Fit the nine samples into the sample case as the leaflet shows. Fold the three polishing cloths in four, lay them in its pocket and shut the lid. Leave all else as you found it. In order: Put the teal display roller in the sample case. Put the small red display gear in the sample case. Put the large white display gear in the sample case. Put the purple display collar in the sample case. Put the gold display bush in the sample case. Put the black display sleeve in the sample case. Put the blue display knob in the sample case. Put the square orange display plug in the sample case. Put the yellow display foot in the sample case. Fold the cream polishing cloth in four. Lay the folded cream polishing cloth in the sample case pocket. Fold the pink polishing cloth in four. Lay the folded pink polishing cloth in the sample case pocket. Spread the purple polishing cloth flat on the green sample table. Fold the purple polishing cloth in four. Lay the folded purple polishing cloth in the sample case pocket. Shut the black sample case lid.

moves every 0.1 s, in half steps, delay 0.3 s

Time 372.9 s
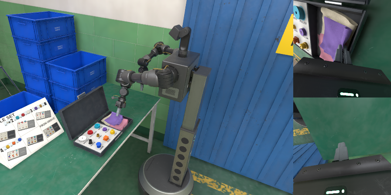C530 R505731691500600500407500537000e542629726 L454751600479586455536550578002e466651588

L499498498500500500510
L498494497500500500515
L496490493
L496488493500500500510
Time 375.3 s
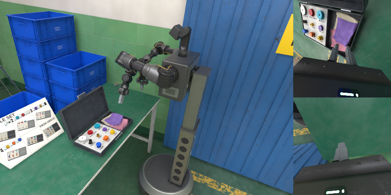C530 R505731691500600500407500537000e542629726 L459719605481587455533549581020e464615591

R500500500500500500535 L485454485511470496500
L485454485511468499497
R500500500 L483454486511468499497e481458449
L474454482512468498500e484450447
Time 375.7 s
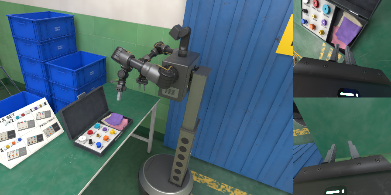C530 R505731691500600500407500537052e542628726 L456709602492591460516541590020e458606581

L465454478511468496500
L461456476511466496500
L458456478514466497500
L458456478514466497500
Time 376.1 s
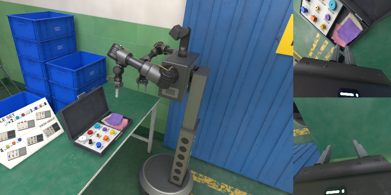C530 R505731691500600500407500537066e542628726 L452700599501594467496533594017e454597570

L458456478512466498500
L458456478512466498500
L459456479512466498500
L459456479512466498500
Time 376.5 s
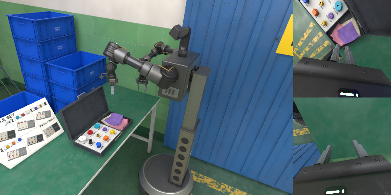C530 R505731691500600500407500537066e542628726 L443691594510597477474525593017e450593555

L457458480512466498500
L448468481512466498500
L440480483514464497500
L434486484514464497500
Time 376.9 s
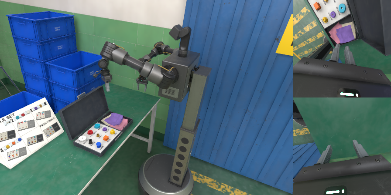C530 R505731691500600500407500537066e542628726 L435682590516598489452517586017e448590544

L432486485515464498500
L435486486513464499500
L434486484513462499500
L434486484514464497500
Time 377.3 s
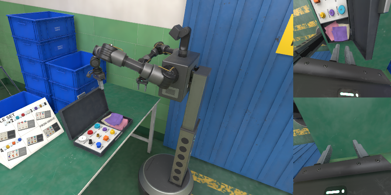C530 R505731691500600500407500537066e542628726 L422678587519598503433511573017e447593536

L431488483514466497500
L436504483511472499500
L439522481507478501500
L441532480506484499500
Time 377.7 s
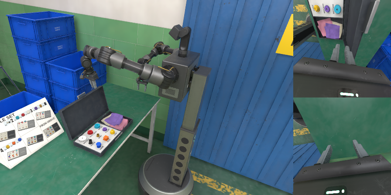C530 R505731691500600500407500537066e542628726 L409675583518597517416506555017e446596533

L439532481506484499500
L441534480506484499500
L445532480505484502500
L464520485
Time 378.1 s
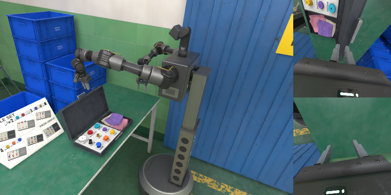C530 R505731691500600500407500537066e542628726 L396679579516595525409504542017e444603539

hold
hold
L501498502
hold
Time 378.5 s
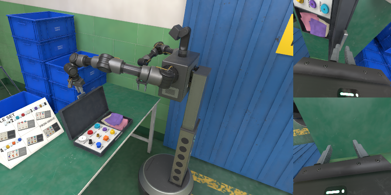C530 R505731691500600500407500537066e542628726 L387684576514595530406503534017e444610543

hold
L502504499500500500503
L505506497502500499504
L508508498
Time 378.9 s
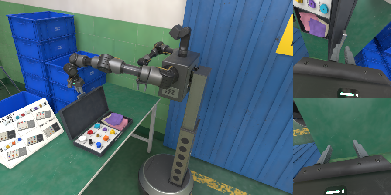C530 R505731691500600500407500537066e542628726 L387684577514595529406503534017e444610544

L509508500
L506514503
L506520506
L504524507
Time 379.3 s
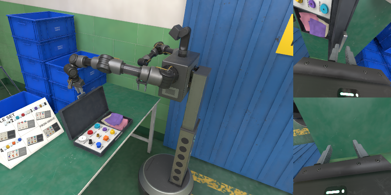C530 R505731691500600500407500537066e542628726 L388685576514594530406503534021e443610542

L502522508
L501514506
hold
hold
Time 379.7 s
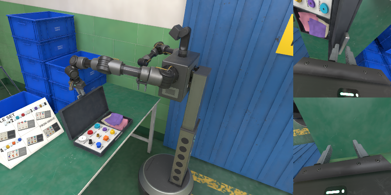C530 R505731691500600500407500537066e542628726 L389689577514594530406503534021e443613541

L502500499
hold
hold
L510498492502502499500
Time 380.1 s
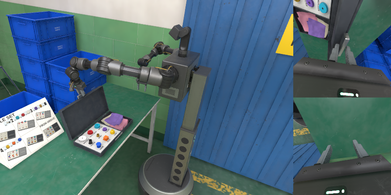C530 R505731691500600500407500537066e542628726 L390690578514594530406503534021e443613541

L521494488504504500500
L530488483506504503500
L538486479507504505500
L545486475510504506500
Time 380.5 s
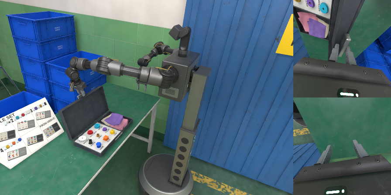C530 R505731691500600500407500537066e542628726 L391690577514594531406503535021e443612536

L550486475512506505500
L554490474513506507500
L556492473513506507500
L558496472513506511500
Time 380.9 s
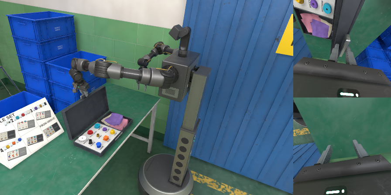C530 R505731691500600500407500537066e542628726 L399687573512592537408497538021e444611515

L561498470514506513500
L563500469515506515500
L563504469517506514500
L561508470518506515500
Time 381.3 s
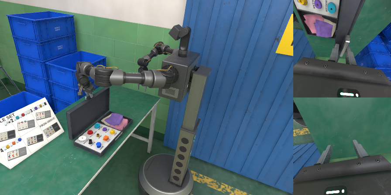C530 R505731691500600500407500537066e542628726 L411686568506589544410486541021e450613493

L560512471516506516500
L558514472513508516500
L560518471513508516500
L558522472514508517500
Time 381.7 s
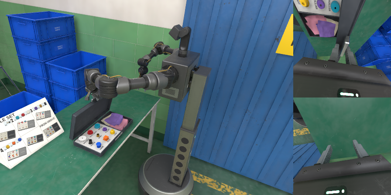C530 R505731691500600500407500537066e542628726 L423688562498584554414471542021e460619475

L556526473512508518500
L556528473511506519500
L553530475509504520500
L546532476506504519500
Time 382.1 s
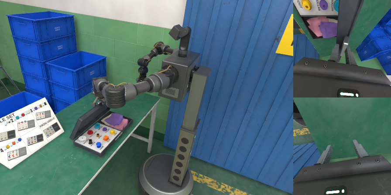C530 R505731691500600500407500537066e542628726 L434692556492579561421457544021e471624462

L541532479505504518500
L525518488504502511500
hold
L500500500
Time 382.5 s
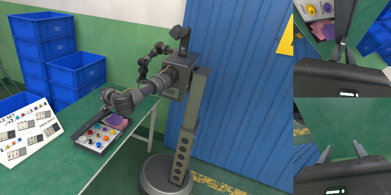C530 R505731691500600500407500537066e542628726 L444698552483574566429445543021e482626453

hold
hold
L511510496503500505500
L523522492506500510500
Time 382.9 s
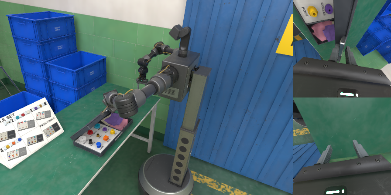C530 R505731691500600500407500537066e542628726 L445699551482573566430443543021e483627452

L533532486506502515500
L534536483506502519500
L536540482506502519500
L536544482506502519500
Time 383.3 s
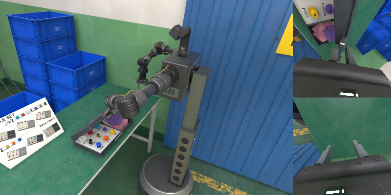C530 R505731691500600500407500537066e542628726 L449703549478570568434438542021e487627450

L534546483507502521500
L532550484508502523500
L529550486508500523500
L524548486507498521500
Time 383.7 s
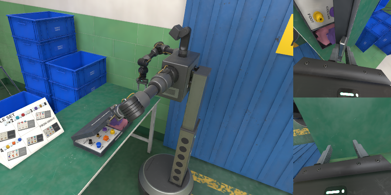C530 R505731691500600500407500537066e542628726 L456711546470563572444427540021e490629448

L521548488507498521500
L520546491507498521500e482558521
L518546492507498521500e488566523
L517546493506498519500e494568522
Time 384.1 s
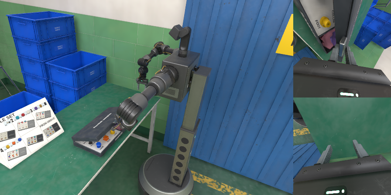C530 R505731691500600500407500537066e542628726 L461722543461554575455418536021e486636451

L512542493507498517500e498564522
L509536495506498515500e504558519
L507532496505498513500
L506526499504500511500
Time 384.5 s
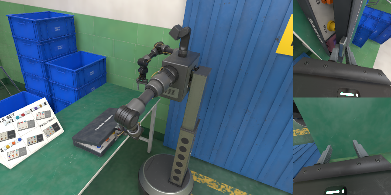C530 R505731691500600500407500537066e542629726 L465731542454545576466411532021e485649456

L504516500
hold
hold
hold
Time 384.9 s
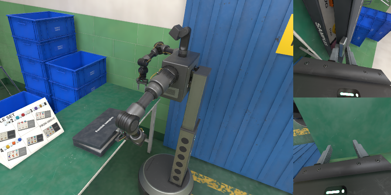C530 R505731691500600500407500537066e542628726 L466736541450539578473408529021e485658459

L499506498500498504500
L501514497502498508500
L503518498503498510500
L503518498503498510500
L502518499502500508500
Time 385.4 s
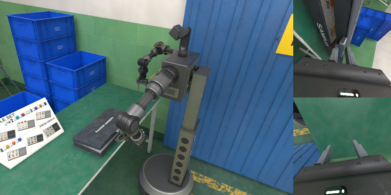C530 R505731691500600500407500537066e542628726 L466738541449537577475407528021e486660460

L502516499501500506500
L503512501501500506500
L503510501
L503510501502500503500
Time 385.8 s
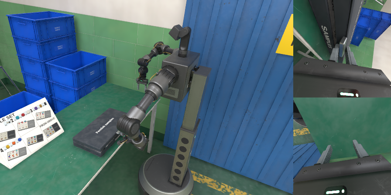C530 R505731691500600500407500537066e542628726 L467741540447533578480406526021e487665462

L500510500502498503500e514516501
hold
L502502499501500502500
L502502499
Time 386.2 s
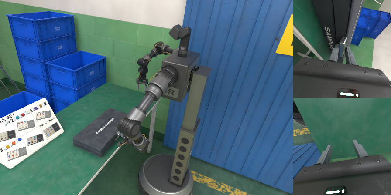C530 R505731691500600500407500537066e542628726 L467744541445530578483405525021e488669463

hold
hold
L504500495497500499508
L506496490497500499514
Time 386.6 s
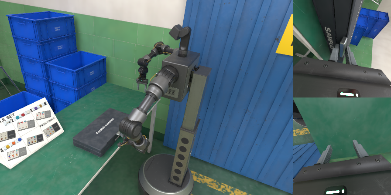C530 R505731691500600500407500537066e542628726 L467744541445529578484404524021e489670463

L513492482
L518488474500500500517
L528486464
L533480456500500500513e525478470
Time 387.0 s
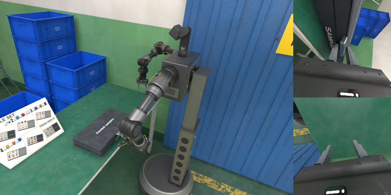C530 R505731691500600500407500537066e542628726 L468743539445530578484405525035e490668462

L535462451
L533444452500500500513
L528422459
L522410469503500501509
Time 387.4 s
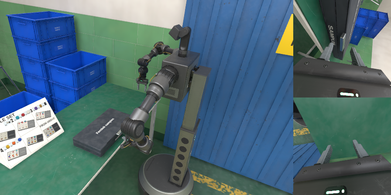C530 R505731691500600500407500537066e542629726 L474738530445530578484405525055e494663456

L514412483
L506424494
L500454500
L498482501
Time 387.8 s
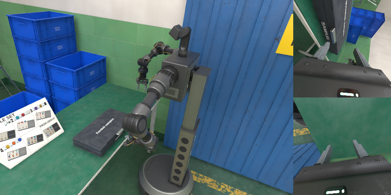C530 R505731691500600500407500537066e542628726 L479722524444530578483405525077e495648449

hold
hold
hold
hold
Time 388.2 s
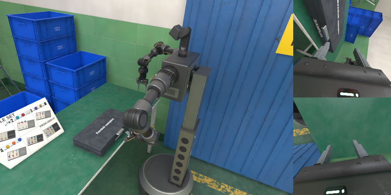C530 R505731691500600500407500537066e542629726 L479716524445529578484404525077e495643447

hold
hold
hold
hold
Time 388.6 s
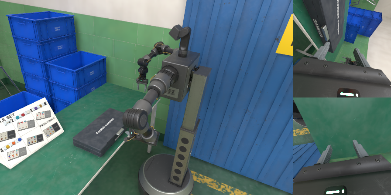C530 R505731691500600500407500537066e542628726 L479716524445529578484404524077e495643447

hold
hold
hold
hold
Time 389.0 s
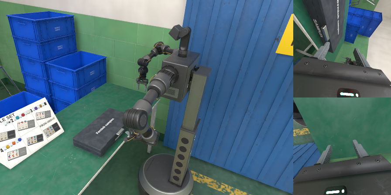C530 R505731691500600500407500537066e542628726 L479716524445529578484404524077e495643447

done
